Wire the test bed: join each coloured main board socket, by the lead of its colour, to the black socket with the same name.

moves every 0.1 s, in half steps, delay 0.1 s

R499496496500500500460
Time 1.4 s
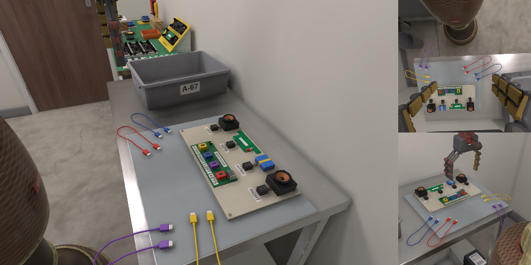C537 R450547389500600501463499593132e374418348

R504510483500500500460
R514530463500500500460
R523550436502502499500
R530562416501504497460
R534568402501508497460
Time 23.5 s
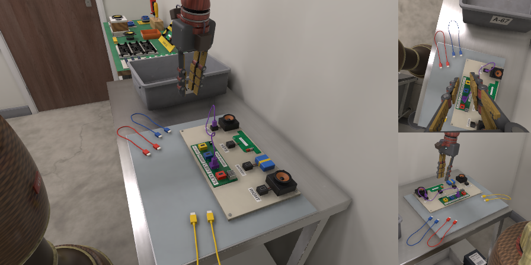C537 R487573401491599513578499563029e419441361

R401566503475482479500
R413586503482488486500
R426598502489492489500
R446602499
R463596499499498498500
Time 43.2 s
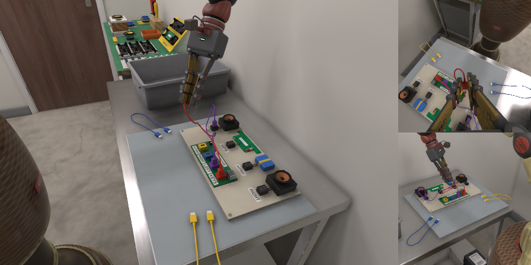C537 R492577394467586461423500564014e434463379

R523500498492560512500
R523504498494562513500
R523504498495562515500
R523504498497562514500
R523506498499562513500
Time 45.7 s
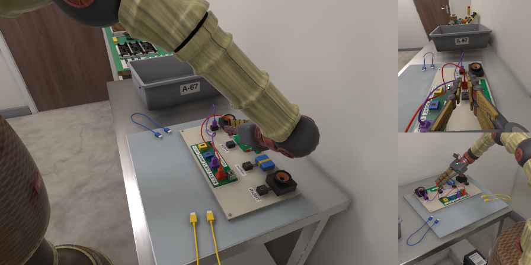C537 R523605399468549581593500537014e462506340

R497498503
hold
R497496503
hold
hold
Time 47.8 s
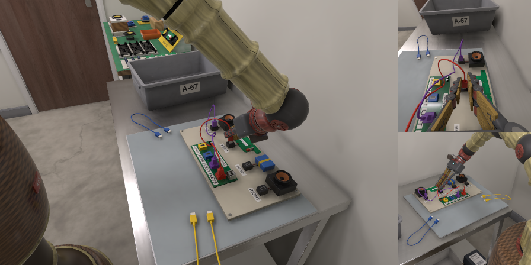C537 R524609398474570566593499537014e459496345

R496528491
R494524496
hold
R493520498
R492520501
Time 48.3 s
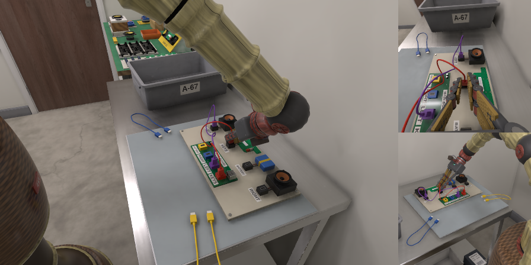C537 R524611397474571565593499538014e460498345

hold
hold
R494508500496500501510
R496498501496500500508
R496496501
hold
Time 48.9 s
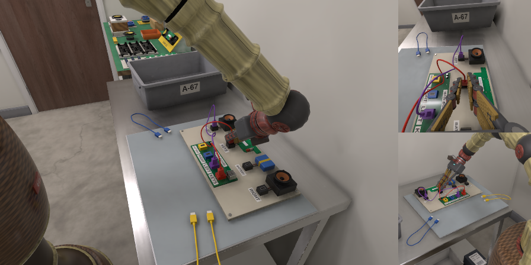C537 R524611397474572565593500538014e459497345

hold
R496496500500500500500
hold
hold
hold
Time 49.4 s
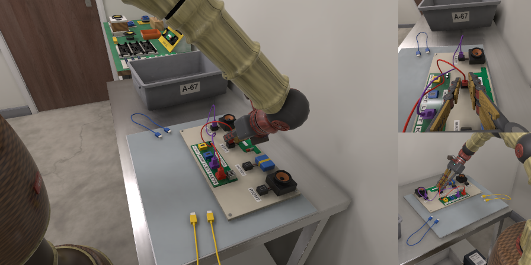C537 R524611397474572564593500538022e459496345

hold
hold
R496496501
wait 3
R504472482
R510446464500500500507
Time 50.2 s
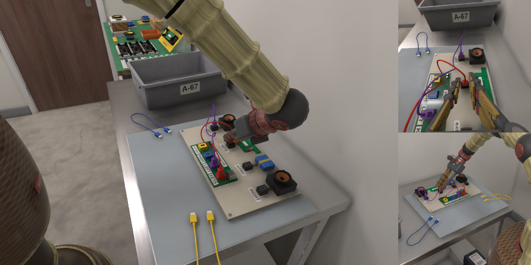C537 R524611397474572564593500538022e459496345

R512416453497500499500
R507400455492498496500
R494386468482490492500
R472388489472484487500
R450402515466482483500
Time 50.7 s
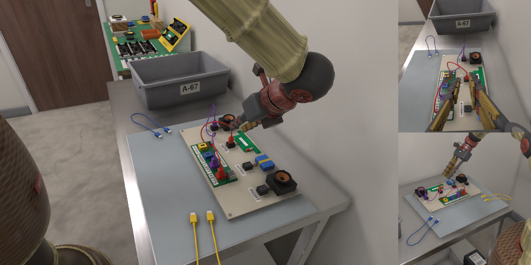C537 R526590386475577559592499540024e454480341

R433420532461480481500
R420442547461478481500
R413462558463478480500
R404486564466480478500
R404500568471482479500
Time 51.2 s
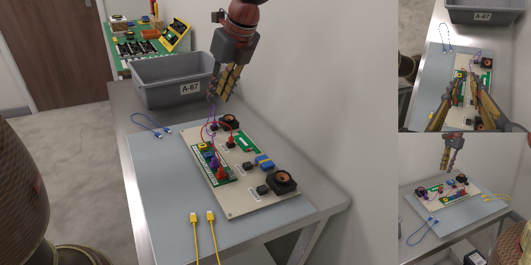C537 R508572395483595526583500555029e432451356

R403518566473484480500
R407532565476486481500
R411548564481488484500
R416562560484488487500
R424576552489492489500
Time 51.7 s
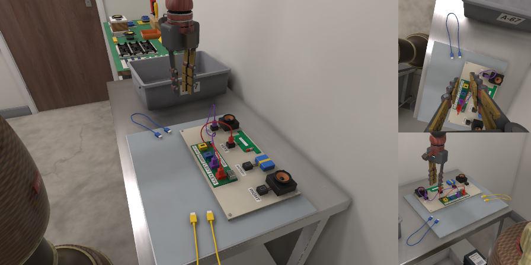C537 R483579413499600501575500566029e414442372

R433588544493494494500
R451592534497496497500
R467590521
R482576509
R493556503
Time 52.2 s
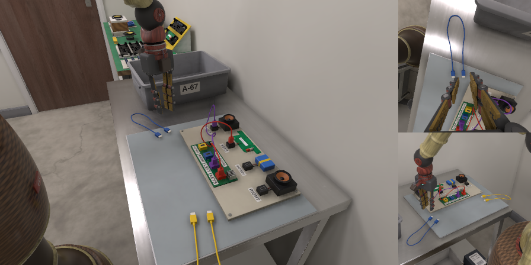C537 R467603425505600493571501570029e413452387

R496528500
hold
hold
R499496498
hold
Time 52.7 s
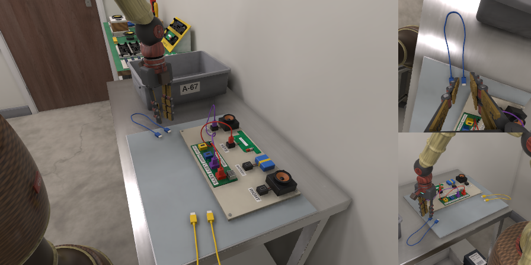C537 R466611425505600494571500570029e416457389

hold
R500498496
R502496495
hold
hold
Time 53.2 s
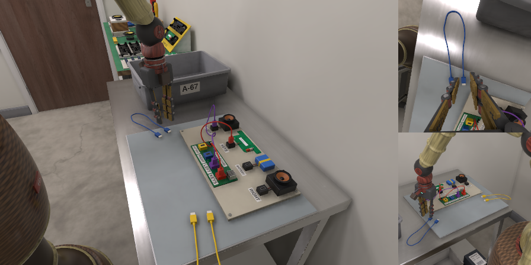C537 R467612425505600494571500570029e416457389

hold
R499506496502500499495
R499516496
R496522495
R497518497500502500500
R499512498
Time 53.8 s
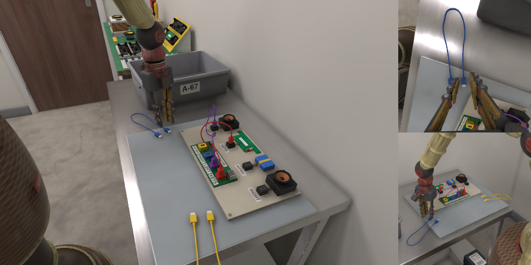C537 R466615425505600495571500570025e417459390

R499506498
R499508498
R499512498502500499476
R499512498
R499510496500500500500
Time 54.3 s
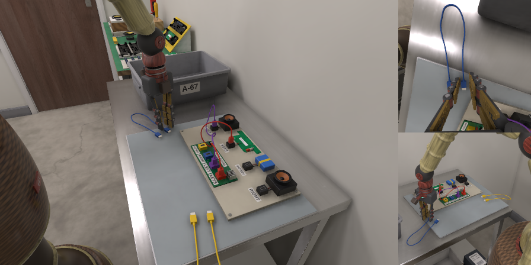C537 R466619425506600495572500569024e419461391

hold
hold
hold
hold
hold
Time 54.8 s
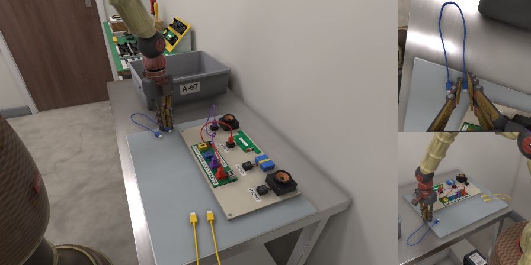C537 R467620425506600495572500570014e419463391

R502470493
R510438486501498502500
R521412477504488505500
R526408467507476508500
R531420463509462514500
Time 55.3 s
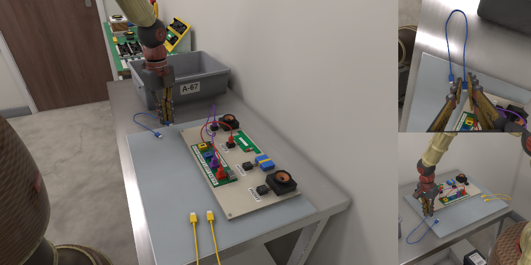C537 R469610422505600496569499572014e417455386

R533436464510450520500
R532452465508446522500
R533460468508444522500
R529466470507444523500
R529470470505444524500
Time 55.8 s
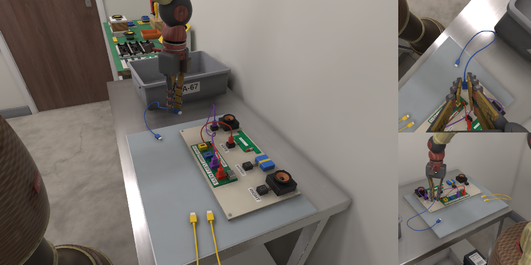C537 R477594413488599504532500595014e421450374

R529476470500444523500
R528480472498444524500
R527482475497444525500
R527484475494444524500
R525488476491444522500
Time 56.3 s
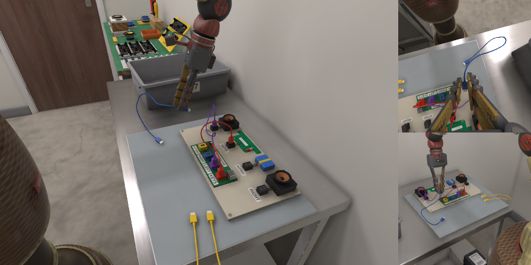C537 R485588407466594494480499598014e433459374

R525490476489444521500
R523492476486444518500
R521494477483444517500
R522498479483444517500
R522500479480444516500
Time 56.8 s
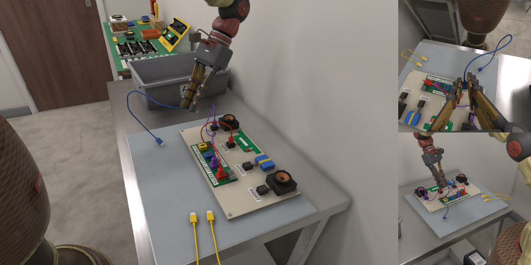C537 R492586401459584464434499575014e440473382

R519502478479442512500
R518502478478442510500
R518504478477442507500
R517508477476442505500
R517512477475442503500
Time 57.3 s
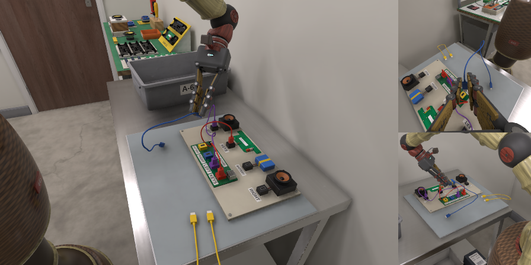C537 R498587395476570433405499532014e439481392

R517514477475442501500
R517520477476442498500
R517526477477444496500
R516538475481450494500
R514548475485460495500
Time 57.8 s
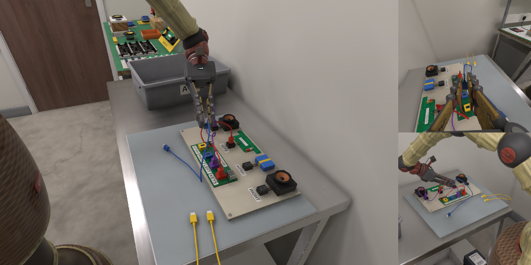C537 R503592389516552416402499481014e433482399

R512554481492476496500
R508552488
R504532494
R499510496
hold
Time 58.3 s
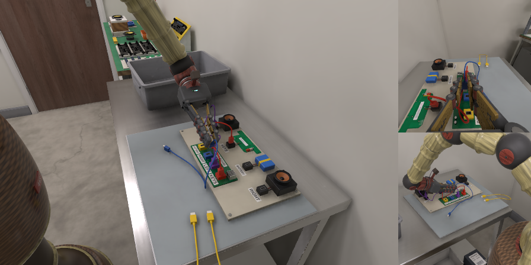C537 R506605385533545417407500463014e433489401

R497496497
hold
hold
R494514496
R490526495
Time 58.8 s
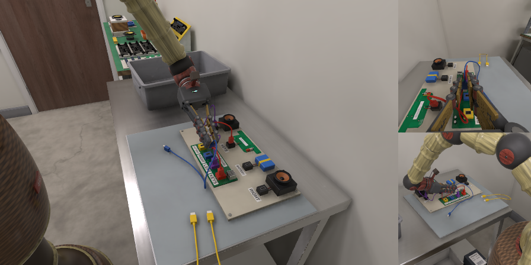C537 R505605385533546417407500463014e433489401

R490526495
R495516498
R497510497
R499506496
R498504501508500504500
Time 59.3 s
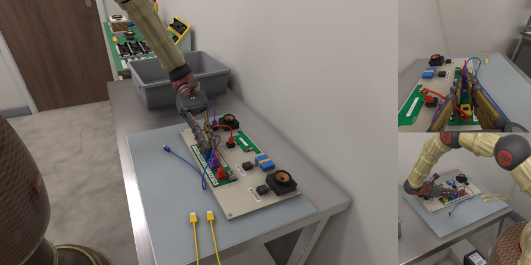C537 R504610384533545417407500463014e434493402

R495504504515500507500
R496504506525500510500
R495506508533500513500
R495506508536498516500
R494510507535498514500
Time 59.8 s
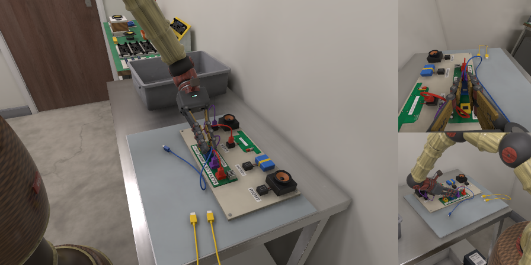C537 R504610384530559424407500464014e434486398

R495514504522500509500
R494518502
R494520502505500502500
R494522500
Re512508508
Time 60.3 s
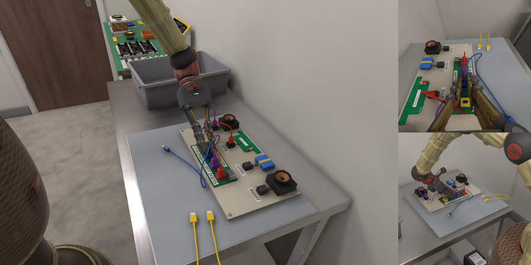C537 R503612386526570434407500463014e433480394

R494518500
R495520498
hold
hold
hold
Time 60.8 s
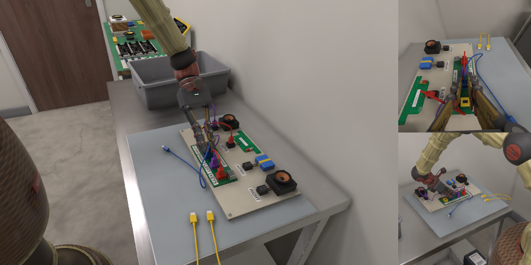C537 R503612386526570434407500463014e434480394

hold
hold
hold
hold
hold
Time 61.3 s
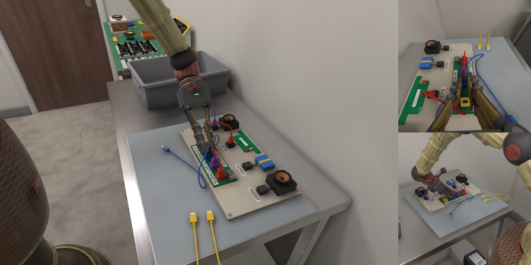C537 R503612386526570434407500463014e434480394

hold
hold
hold
hold
hold
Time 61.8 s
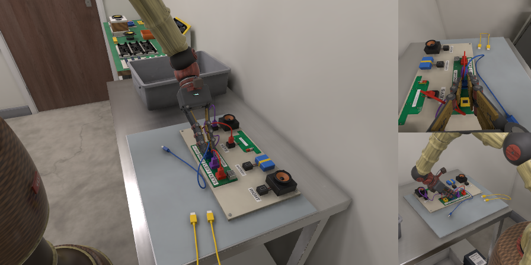C537 R503612386526570434407500463014e434480394

hold
hold
hold
hold
R497510497504500500510
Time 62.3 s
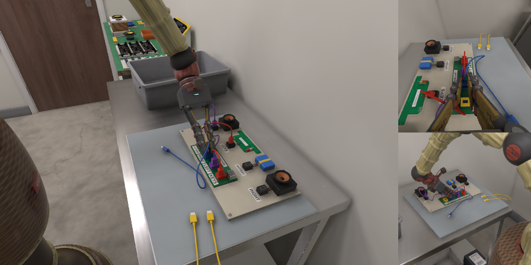C537 R503612386526571434407500463014e434480394

R499500498504500500508
R499498498
R499498498504500500500
hold
hold
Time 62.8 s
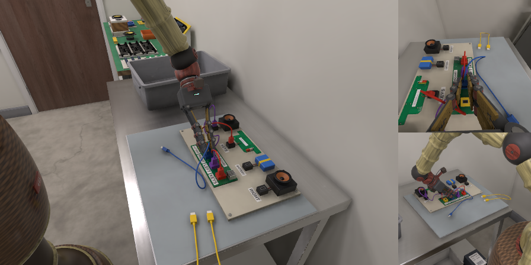C537 R504612386526571435407499463016e434479394

hold
R497498497
hold
hold
hold
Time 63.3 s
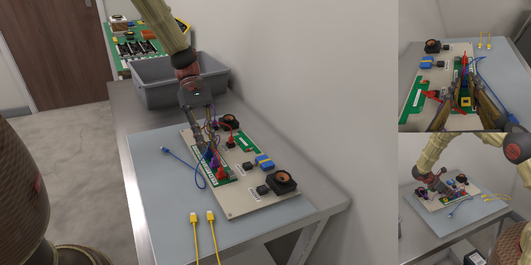C537 R504612386526572435407500463021e434478393

hold
hold
hold
hold
hold
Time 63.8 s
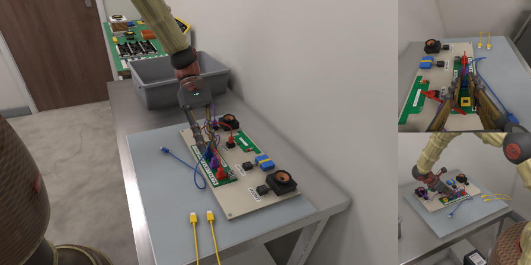C537 R504612386526572435407500463021e434478393

hold
hold
hold
hold
hold
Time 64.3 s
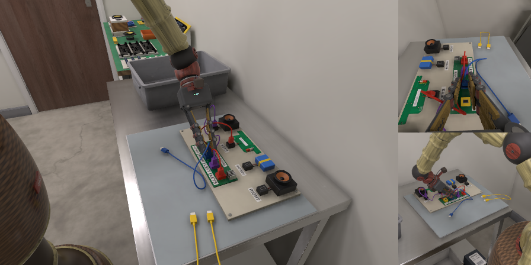C537 R504612386526572435407500463021e434478393

hold
hold
hold
hold
hold
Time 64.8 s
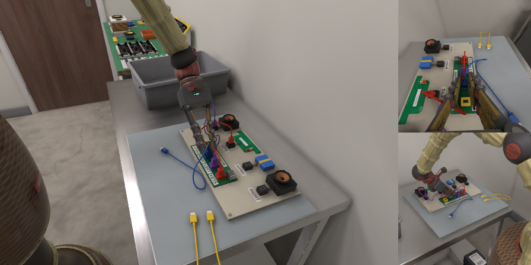C537 R504612386526572435407500463021e434478393

hold
hold
hold
hold
hold
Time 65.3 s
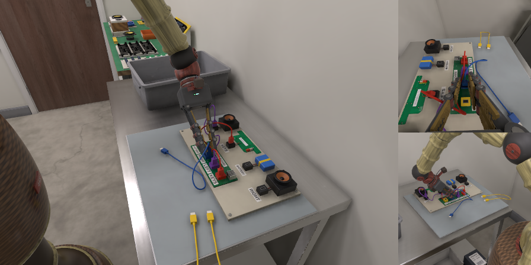C537 R504612386526572435407500463021e434478393

hold
hold
hold
hold
hold
